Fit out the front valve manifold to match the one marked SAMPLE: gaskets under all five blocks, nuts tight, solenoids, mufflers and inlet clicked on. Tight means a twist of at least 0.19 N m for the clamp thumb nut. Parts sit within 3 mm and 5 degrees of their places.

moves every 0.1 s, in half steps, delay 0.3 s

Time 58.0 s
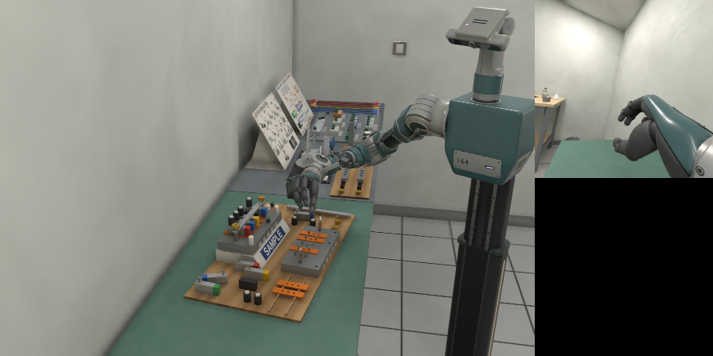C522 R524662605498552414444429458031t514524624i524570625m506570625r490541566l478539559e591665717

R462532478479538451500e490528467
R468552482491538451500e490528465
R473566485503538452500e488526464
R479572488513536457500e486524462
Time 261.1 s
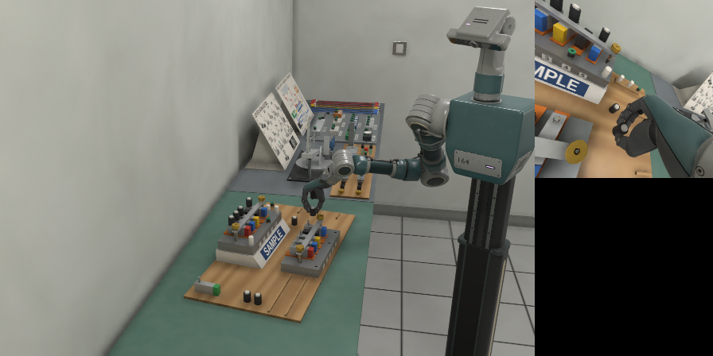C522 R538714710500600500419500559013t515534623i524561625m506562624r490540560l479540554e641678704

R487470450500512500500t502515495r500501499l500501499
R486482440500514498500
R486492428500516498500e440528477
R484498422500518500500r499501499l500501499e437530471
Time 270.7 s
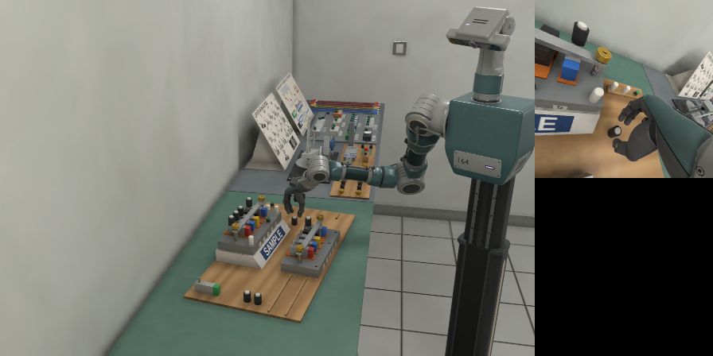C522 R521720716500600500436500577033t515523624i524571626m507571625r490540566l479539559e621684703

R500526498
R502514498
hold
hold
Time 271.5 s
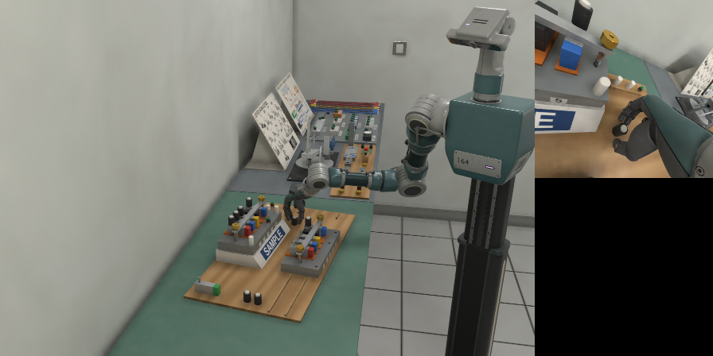C522 R521727716500600501437500577033t515523624i524570626m507571625r490540566l479539559e621685700

Rt500503501m500495500
Rt500504500
Ri500498499m500498499
Rt500504500i500499500m500499500
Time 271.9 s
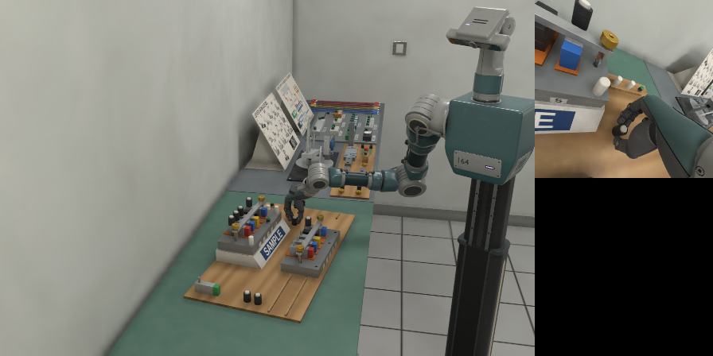C522 R521727716500600501437500577021t515527625i524563626m506564626r490540566l479539559e621685700

R500496498t500504500
R500478498t500505499i500498500m500498500e497492512
R500456498t501508497i499495498m500496498r500501498l500501498
R500440496t500506498i499496498r500500497l501500497
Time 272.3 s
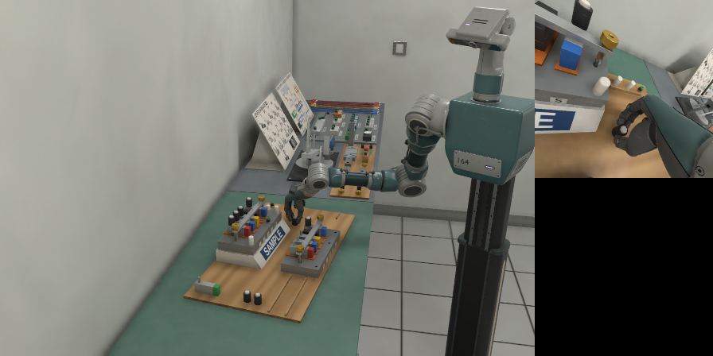C522 R521727716500600501437500577017t515530625i524562626m506562625r490540566l479539559e621685700

R501434492t500504499m500498499l501500497
R502438486i500497499r500500497l500500498
R503444476t500506498i500496499m499497499l500501498
R502452466t501507498r500500497l500501498e481496506
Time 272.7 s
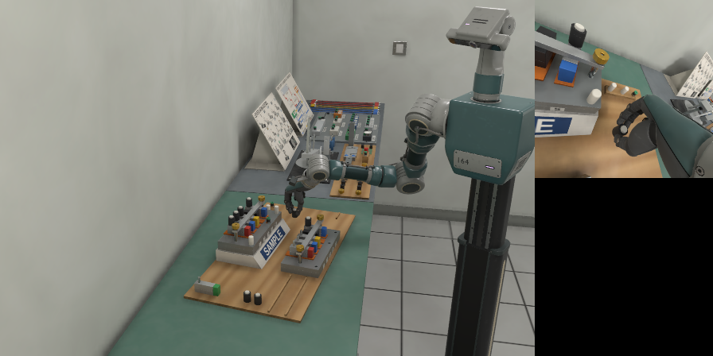C522 R521720716500600501437500577015t515531624i524561625m507561625r490540564l479539558e620683703

R501460456r500501497l500501498e479498504
R504468446t501507498i499496499m500496499l500501498
R505476436t500508498r499501498l500501498
R504484426r499501498l500501498
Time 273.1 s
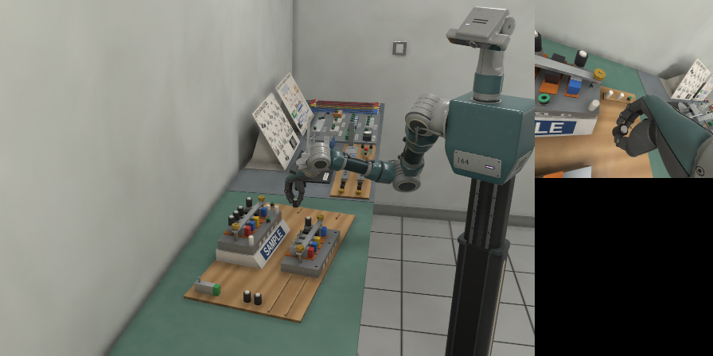C522 R522706711500600501436500577015t515531624i524561625m506561625r491540561l479540555e618682704

R505490416m500496498
R506496406t500507498e471516475
R507498400r500501499e467516470
R509500402t500506499m500497499e465516466
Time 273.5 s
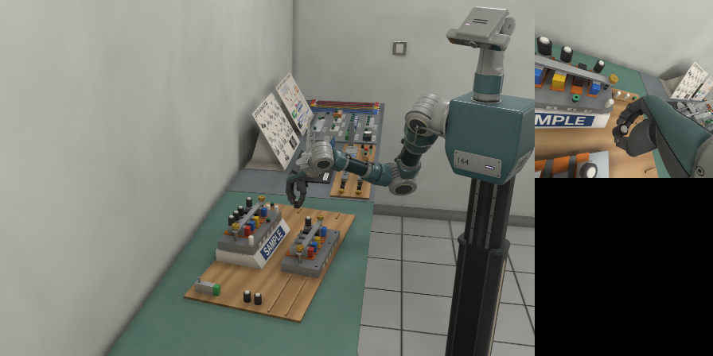C522 R523702696500600501437500577015t515531624i524561625m506561625r490541558l478542552e613684702

R508500408r500501500e468516464
R506504424t500507498e473514467
R504508442e483512474
R504516464t500505498i499498499m500498499l501499501
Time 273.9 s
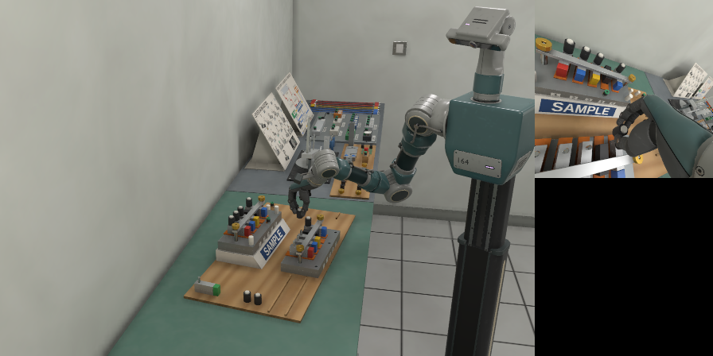C522 R524702676500600501437499577015t515531624i524560625m506561625r490542557l478542552e607688695

R504518482t500505499r500499501
R505512494t500506499i499497500m500497499
R504504498t501510498i499495499m500495498
Rt501512497i499494498r500501499l500501499
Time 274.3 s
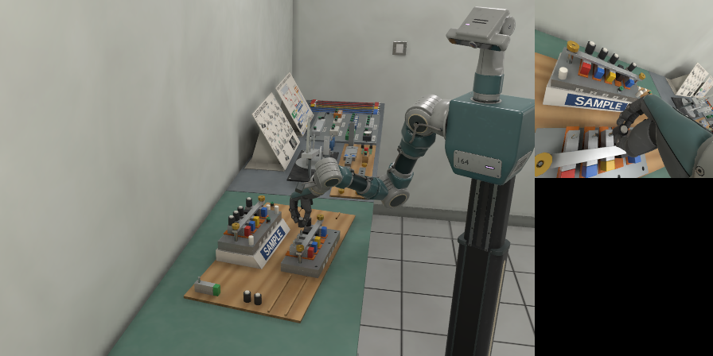C522 R524705665501600501437500578015t515531624i524561625m506561625r490542557l479541552e603690689

Rt500509497i499495498m500496498r500501498
Rt500505499i500497499m500497499
R502500500500500502500t500504499m500498499r500500501l500500501
Rt500505499
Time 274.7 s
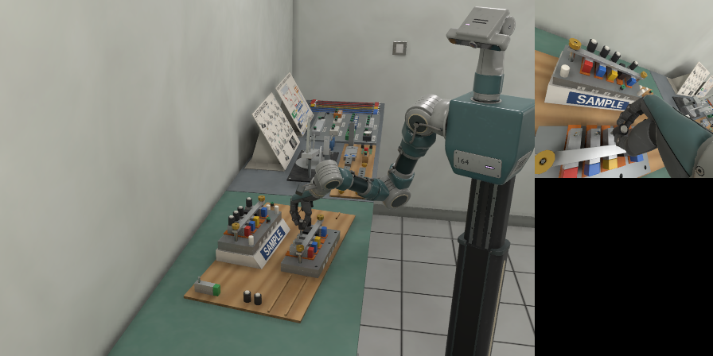C522 R525706665501600500437500577014t515532624i523560625m506561625r490542558l479541552e603691689

Rl500499502
Rt500505499r500500501
hold
Rr500499501
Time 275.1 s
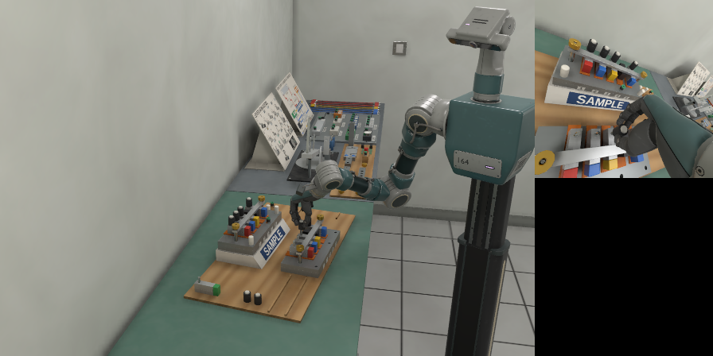C522 R525706665500600500437500577015t515531624i524560625m506561625r490542558l478541553e604691689

hold
R502500500498500504500i499498500l501500501
R502502502497500506500t500504499r500500501
R502504502498500504500
R502506500m500499500
R502510498t500503499i500498499r500500501l500499501
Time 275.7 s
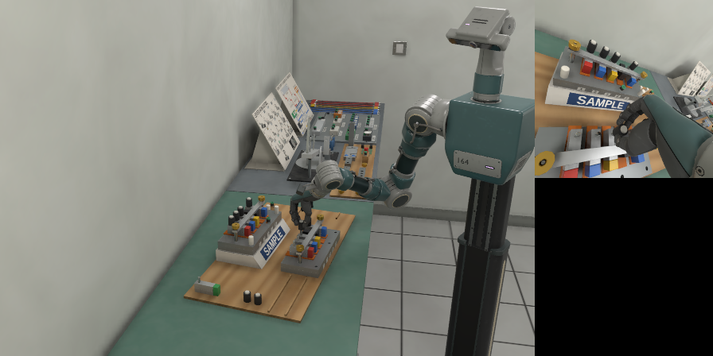C522 R524706665498600499437499577015t515531624i524561626m506561625r490541560l479541554e605691689

R502510498t500502499r500499502
R502510500l500499502
R504514500t500504499
R504514498t501508499i499496499m500496499l501500500
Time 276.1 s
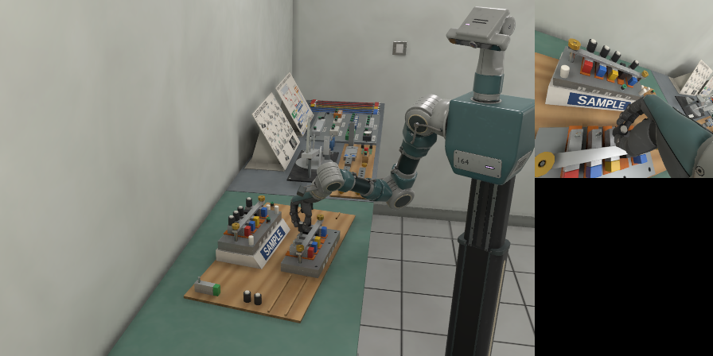C522 R524708665497600499437499577016t515531624i524561626m506562625r490541561l479540555e606691689

R502512498t501511497i499495498m500495498r500501497l501501498
R502508498t501510498r500500497
Rt501507499i499496499m500496499r500500497l500500498
Rt500505499i499497499m500497499r500501498l500500498
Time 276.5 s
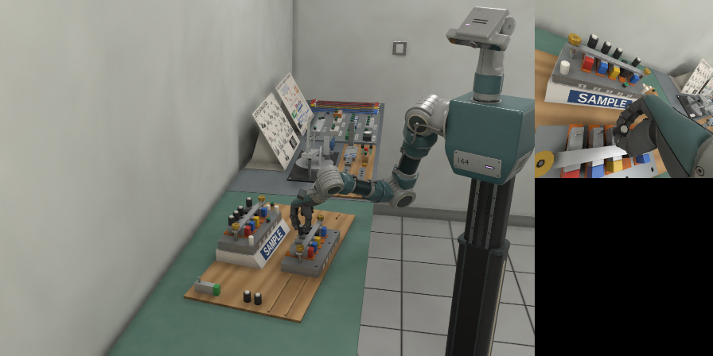C522 R524711665497600499437499577015t515531624i524561625m506561625r490540562l479539556e608691689

Rt500504499l500501498
Rt500503499i500498499m500498499l500501500
Rt500501500i500499500m500499500r500499501l500500501
Rt501500500i500501500m500501500
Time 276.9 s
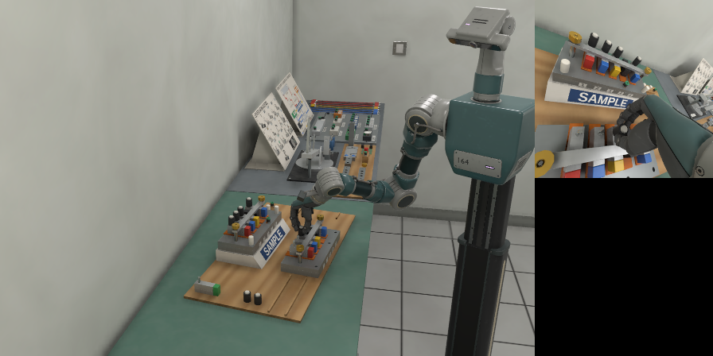C522 R525711665497600499437499577015t515532625i523561625m506561625r490541559l479540553e609691689

Rt500499500i500501500m500501500
Rt500498500i500502500m500502500
Rt500498500i500503500m500503500
Rt500495500i500506500m500506500r500500501l500499501
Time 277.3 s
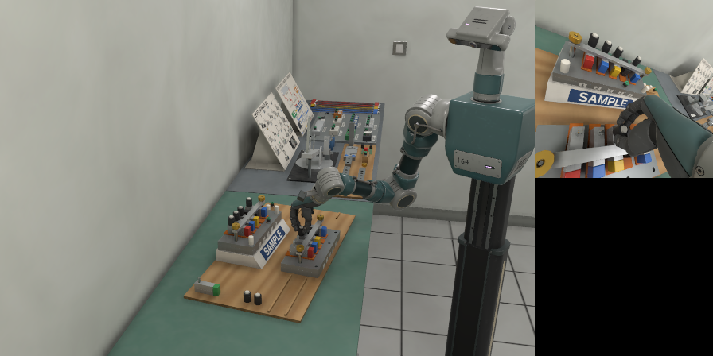C522 R525711665497600499437499577017t515530625i524562625m506562626r490541559l478540554e609691689

Rr500500502l501499503
Rm500503500r500498503l501498503
Rr500498503
Rr500500502l500500502
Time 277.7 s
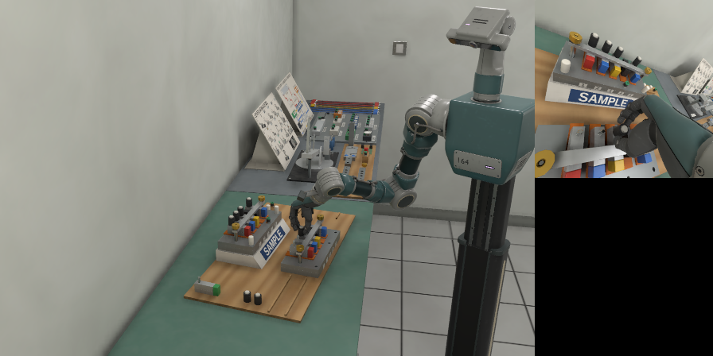C522 R525711665497600499437499577025t515527625i524566625m506567626r490541560l478540554e609691689

R502494500r500500502
R500490500
R500482498500500498500r500500502l500500501
R502476498502500496500t500504500i500497500m500497500r499501502l500500501
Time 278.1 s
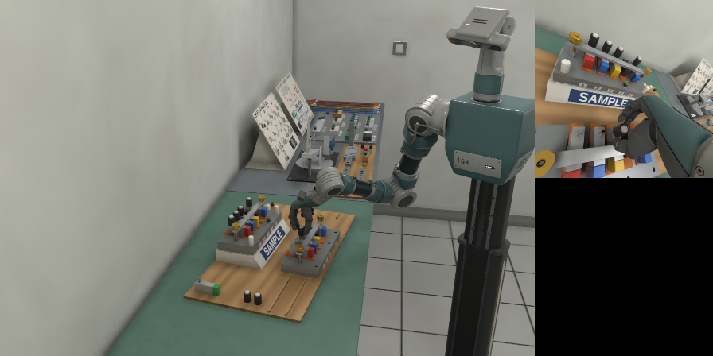C522 R525711665497600499437499577029t515525625i524568625m506569626r491539563l479538558e609691689

R502472498502500496500t500507500i500495500m500494500l500500501
R502474498502500496500i500495500e475496505
Rt500506500i500495500m500494500
R500498500t500506500i500495500m500494500
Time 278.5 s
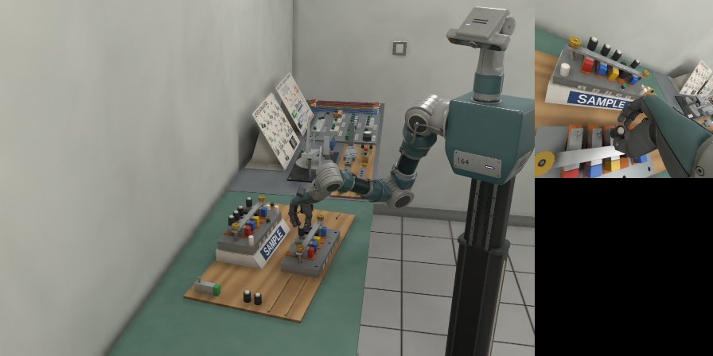C522 R525707665499600500437500577025t515527625i524567625m506567626r490540566l479539559e606691689

R502504500t500505500i500495500m500494500
R502506498t500506500i500495500m500494500
R502506498t500506500i500495500m500494500
R502506498t500506500i500495500m500494500
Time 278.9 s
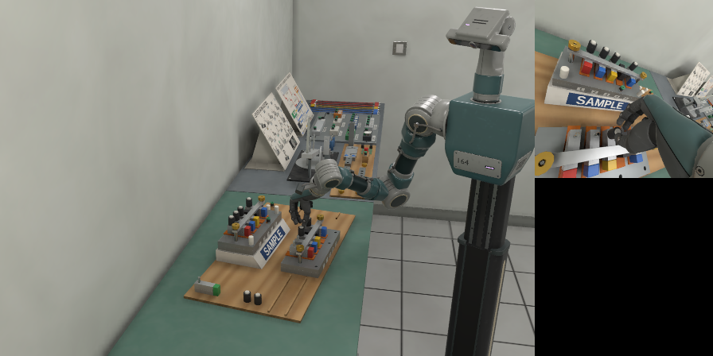C522 R524705665500600500437500577010t515535625i524560625m506559626r490540566l479539559e603691689

R502510500i500494500
R504516500t500504498i499498499m500498499
R504520498t501511496i499496498m500496498r500500498l500500499
R504524496t502519493i498493497m500493497r500500497l501500497
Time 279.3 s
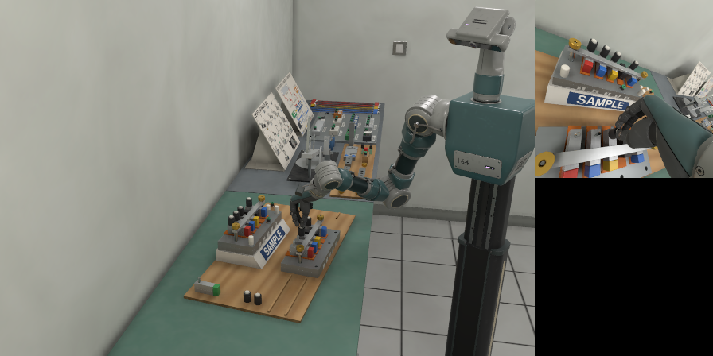C522 R524706665500600500437500577000t515541625i524554626m506552626r490540566l479539559e604691689

R502526498t502522492i498491497m499492497
R502526498i498492497r500500497l501501497
Rt502520491r500500497
Rl500500498
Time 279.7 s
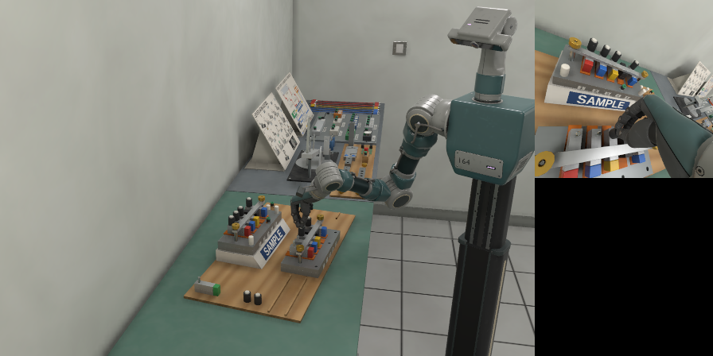C522 R524707665499600500437499577000t515544624i524551625m506549623r490540564l479539557e604691689

Rr500500497l500500498
hold
R504522500r500501497l500501498
R504502500
R502480498
R497464492500496500500r500501498l500501498
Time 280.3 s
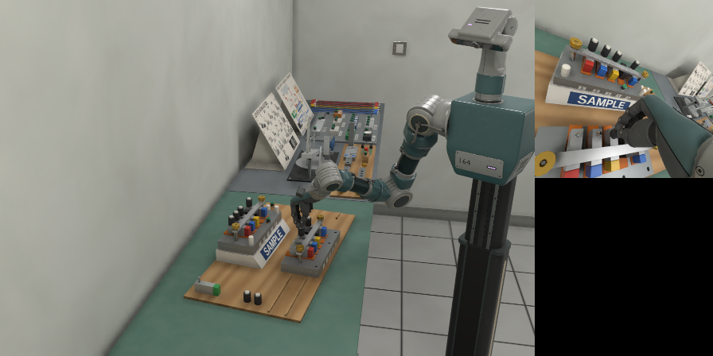C522 R524707665499600500437499577000t514544624i523550625m505548623r490540560l479540554e604691689

R494460481500490500500t502518492r500501499l500501499
R487474468500484500500t502509496i499499498m501499498r500500501l500500501e468490501
R476492457500478500500t501491500i500511500m501512501r500499503l501498505e470490501
R468506444500472500500t500479501i501516501m501520501r500499507e468494495
